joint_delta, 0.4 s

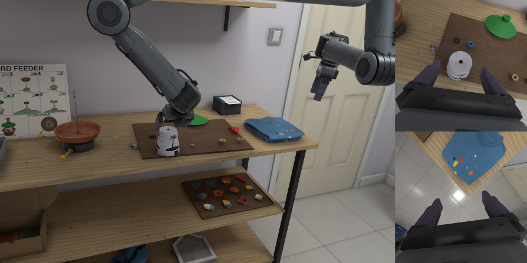R joints -27 -5 8 127 54 -99 57, 248 -309 232, 9 13 -99, 87 -48 2, 94. L joints 1 57 -93 106 60 -35 -127, 242 301 134, 69 5 -72, 7 -100 0, 94. Torso joints 687. Base. Camera -780 553 576, 86 -30 -40, -30 -95 7

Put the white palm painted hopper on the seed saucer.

R500501499501500499502500 L541462510404411506587500
